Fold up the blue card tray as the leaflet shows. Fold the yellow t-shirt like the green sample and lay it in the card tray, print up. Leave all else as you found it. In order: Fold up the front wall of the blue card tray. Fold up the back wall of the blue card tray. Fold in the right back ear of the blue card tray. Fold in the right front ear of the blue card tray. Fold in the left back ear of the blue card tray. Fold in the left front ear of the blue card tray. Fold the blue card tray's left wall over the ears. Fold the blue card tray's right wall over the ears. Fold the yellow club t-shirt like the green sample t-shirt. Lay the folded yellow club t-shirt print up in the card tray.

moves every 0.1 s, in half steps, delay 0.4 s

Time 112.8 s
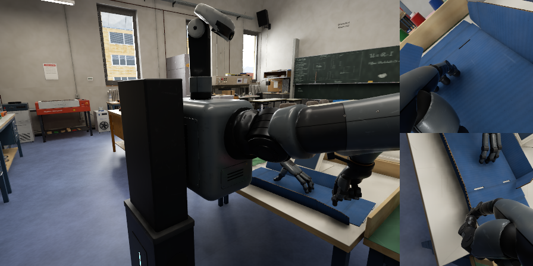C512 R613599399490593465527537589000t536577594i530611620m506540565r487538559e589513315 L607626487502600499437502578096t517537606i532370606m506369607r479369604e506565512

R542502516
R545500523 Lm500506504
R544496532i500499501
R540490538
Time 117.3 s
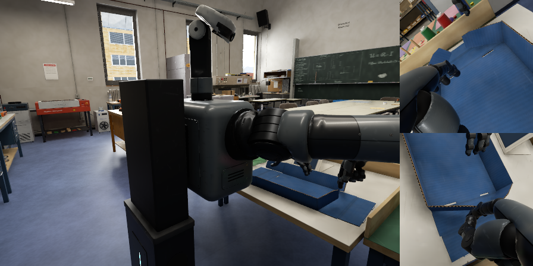C512 R629591418489593465527537589000t536577594i530610620m506540565r487538559e602526328 L605606492500600500425501566096t517536607i532370606m506369607r479369604e501558518

hold
hold
hold
R498500500
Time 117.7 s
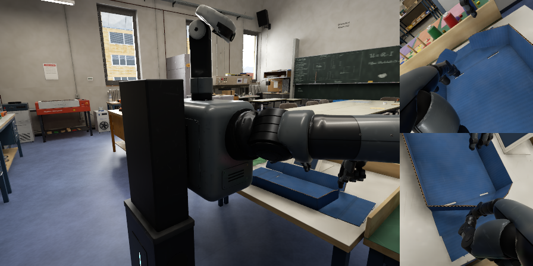C512 R629591417489593464527537589000t536577594i530610620m506540565r487538559e602526328 L605603492500600500423501564096t517536607i532370606m506369607r479369604e499557519

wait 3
Lt505498502i500499500
Lt529479510i500496498m500496500r500499500
Lt558443505i501492494m500489500r500497499
Lt560408485i501490492m500485498r499491496
Lt524391463i501494495m500483493r499491496
Lt485412462i500497497m500490495r499491495
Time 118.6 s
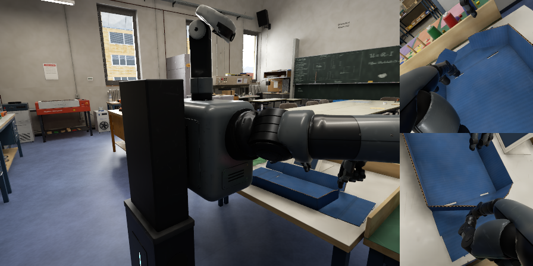C512 R629591417489593464527537589000t536577594i530610620m506540565r487538559e602526328 L605603492500600499423501564096t518536607i532370606m506369607r479369604e499557519

Lt471450477i500498498m500496498
Lt484486495i500499500m500502502
Lt492500505i499507508m500520515r501510509
Lt492510513i498515514m500575521r505554524
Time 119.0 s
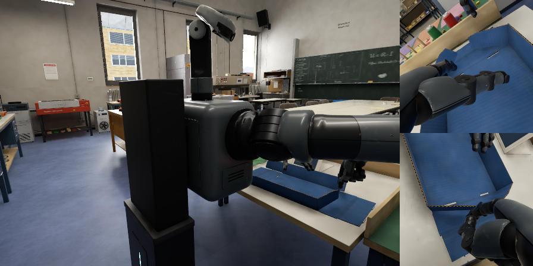C512 R629591417489593464527537589000t536577594i530610620m506540565r487538559e602526328 L605603492500600500423501564058t586429589i533360599m506349602r478359600e499557519

Lt484516516i497525519m500605485r509597499
Lt477518513m500585450r507590457
Li499513507m500538448r503551443
Lt490507502i499509504
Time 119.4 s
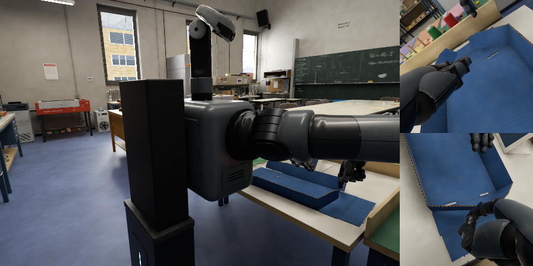C512 R629591417489593464527537589000t536577594i530610620m506540565r487538559e602526328 L605603492500600499423501564024t561402579i533362602m506361612r479363604e499557519

Lt496504502m500501493r500501488
Lm500500494r500500494
Rt500498503i500501500m500500501 Lm500499495r500499496
Rt499480520i501507497m500502514r500499506 Lt499501499r500499497
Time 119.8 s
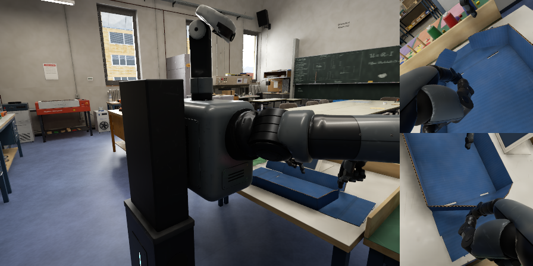C512 R629591417489593464527537589000t536577594i530610620m506540565r487538559e602526328 L605603492500600499423501564000t538420594i530385618m506460573r487463569e499557519

Rt493438533i502513492m500521540r500506531 Lt499500499
Rt486403516i502516489m500561548r497542553
Rt483413496i502513489m500585527r493583541
Rt487442479i501508493m500566504r493584513
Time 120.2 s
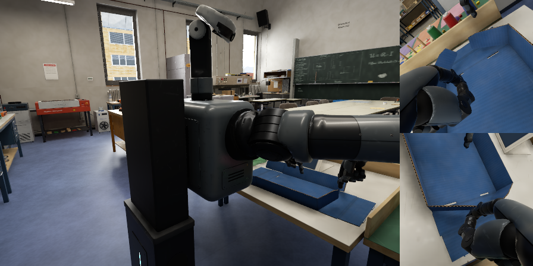C512 R629591417489593464527537589000t536576596i530611620m506540566r487537560e602526328 L605603492500600500423501564000t536423595i530390620m506460565r487463560e499557519

Rt493474484m500531493r495549494
Rm500513494r498516493
Rr499508495
R497500514502494500500 L497498514500494504500
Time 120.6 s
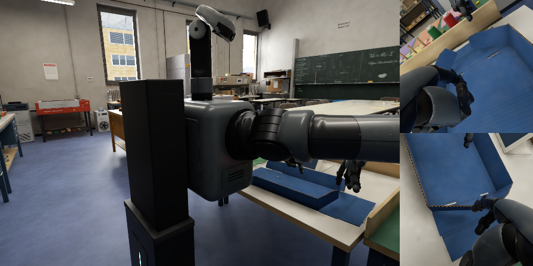C512 R629591417489593464527537589096t521480618i532628608m506609616r483595617e602526328 L605603492500600499423501564000t535423594i530390620m506460565r487463559e499557519

R497502545508484499500 L492494541503482510500
R495504567512478499500 L490492561503474512500
R494504575514476499500 L489492568503472512500e491476511
R494504575514474501500 L489490568503472512500
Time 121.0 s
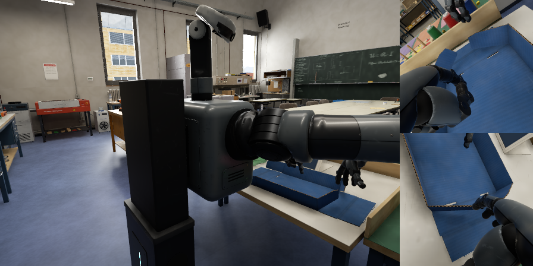C512 R629591417489593464527537589096t517464607i532630606m506630608r480626607e602526328 L605603492500600499423501564000t535423594i530390620m506460565r487463559e499557519

R493504571514474501500 L491490563503472514500
R493504567514476499500 L491492563503472514500
R495504569514476499500 L491490563505472512500
R495504571514476499500 L491490565505472512500
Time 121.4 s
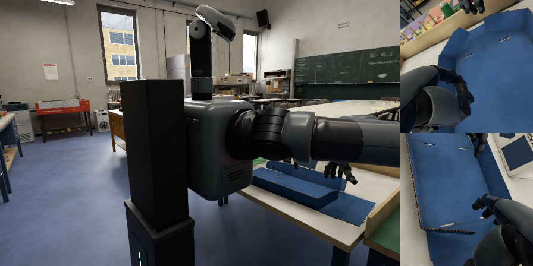C512 R628592430495595470514531594096t517464607i532630606m506631608r480630604e607532335 L603602503492600501414493550000t535423594i530390620m506460565r487463559e498554521

R494504573514476499500 L491490565503472514500
R493508563514474501500e509514547 L491490565503472514500
R492514543510474503500e506512538 L491490563503472514500
R491518529508474503500 L489492564505472512500
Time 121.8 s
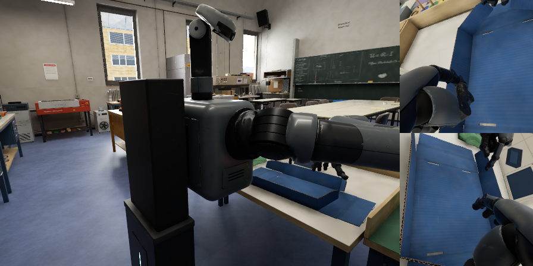C512 R627593447500598480493520598096t517464607i532630606m506631608r480630604e610538346 L601600519482598501406482529000t535423594i530390620m506460565r487463559e498550522

R489520527508472503500 L491490563505472512500
R489520527508472503500 L489492566503472514500
R491520527508474503500 L491492565503472514500
R491520529508474503500 L493498551505478510500
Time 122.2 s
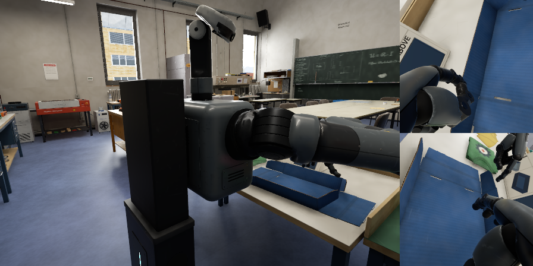C512 R626596460502599488474512596096t517464607i532630606m506631608r480630604e612542356 L598598533472596498404472508000t535423594i530390620m506460565r487463559e500547522

R491520529506472503500 L496506523
R489520527506472503500 L496514504
R489520527508474503500 L498518498500500500500
R492534521506480501500 L498518498e498500500
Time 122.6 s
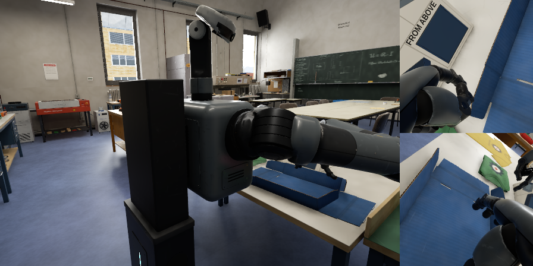C512 R624600466502600494455506589096t517464607i532630606m506631608r480630604e612546363 L596596547464593493408463487000t535423594i530390620m506460565r487463559e505544521

R497558510 L500518500
R500578502500498500500 L500518500
R500584500 L500518498
R498568500 L500518498
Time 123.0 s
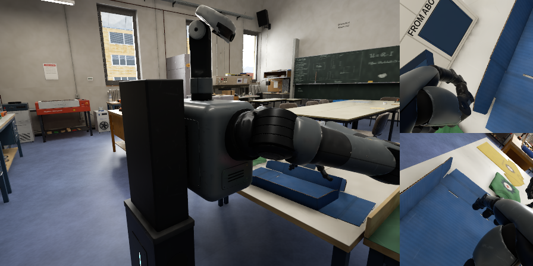C512 R621605472500600500438500578096t517464607i532630606m506631608r480630604e611551371 L595599548463593493409462485000t535423594i530390620m506460565r487463559e506544520

R498540500 L498518500
R500522498 L498518500
R500516498 L498518500
R500516500e500500504 L498518498
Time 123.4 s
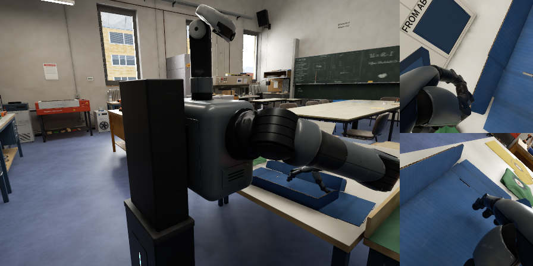C512 R621621473500600499436500576096t517464607i532630606m506631608r480630604e609557375 L595603548463593493409462485000t535423594i530390620m506460565r487463559e506545520

R500516500 L498518500
R500518500 L500514502
L500508502
Rm500498502 L502504502
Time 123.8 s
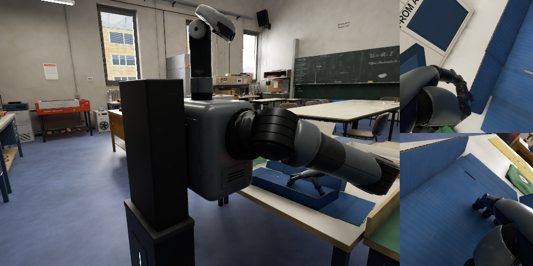C512 R621626473500600500436500577096t517463606i532630606m506632607r480630604e607560376 L595607548463593493409462485000t535423594i530390620m506460565r487463559e506547520

hold
R498516500498500502500
Rm500497502
Rm500497503
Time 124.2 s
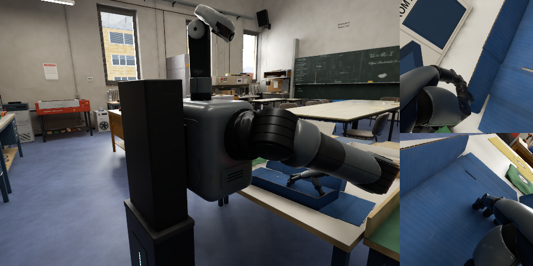C512 R621626473501600500436500577096t517463606i532630606m506633606r480630604e607560377 L595609548463593493409463485000t535423594i530390620m506460565r487463559e506548519

L504504504
Rm500497503
hold
Rm500496503
hold
L500502502
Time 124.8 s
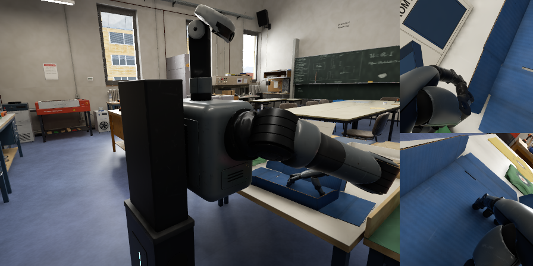C512 R621626473501600501436500577096t517463606i532630606m506632607r480630604e607560377 L595609548463593493409463485000t535423594i530390620m506460565r487463559e506548519

L487502495
L473502489
L464502482
Rm500495504 L465498473
R500518498 L470492465
L476486458
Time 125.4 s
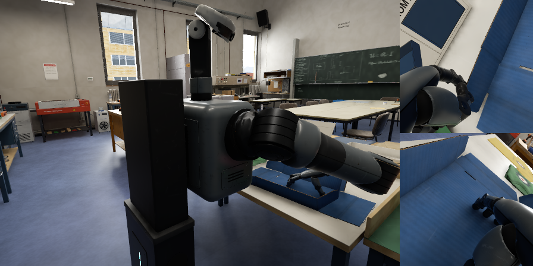C512 R621626473501600501436500577096t517463606i532630606m506632607r480630604e607560377 L593609547463593494409463485000t535423594i530390620m506460565r487463559e505548520

L481486454i500501501e467490510
L489486451e477490506
L499488448e488494503
L507488447
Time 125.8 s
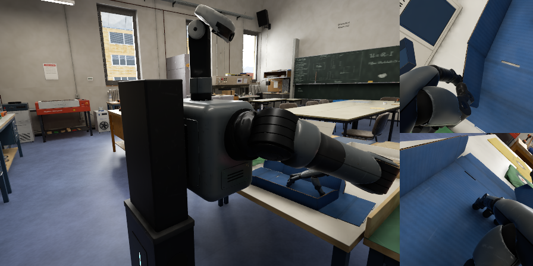C512 R621626473500600501436500577096t517463606i532630606m506632607r480630604e607560377 L585608541464593494408463485000t535423594i530389620m506460565r487463559e494549524

Rm500494504 L515492450
L521494452
L529498455i500500499
Rt499501501 L534500458i500499499
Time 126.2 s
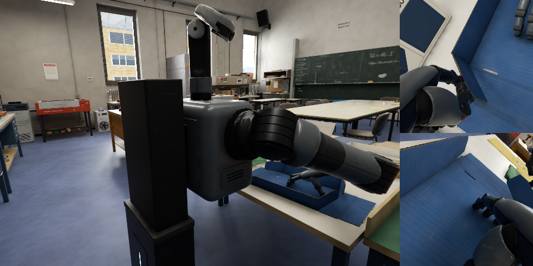C512 R621626473501600501436500577096t517463606i532630606m506632607r480630604e607560377 L583604529463593494408463485000t535423594i530390621m506460565r487463559e488547525

L535504468i500500499
L536506474
L538508480
Rm500493504 L537508484
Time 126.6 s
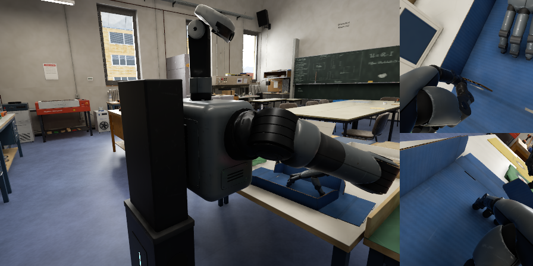C512 R621626473501600501436500577096t517463606i532630606m506632607r480630604e607560377 L588603519463593493409463485000t535423594i529391621m506460565r487463559e492548524

L533508490i500499500
L527508493
L522508498i500500501
L518508498
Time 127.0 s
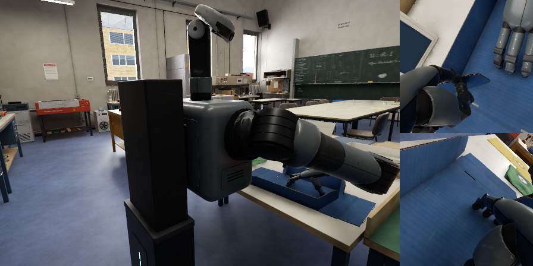C512 R621626473501600501436500577096t517463606i532630606m506632607r480630604e607560377 L595603513463593493409462485000t535423594i529391620m506460565r487463559e499549522

Rm500493504
L506502501
Li500499500
hold
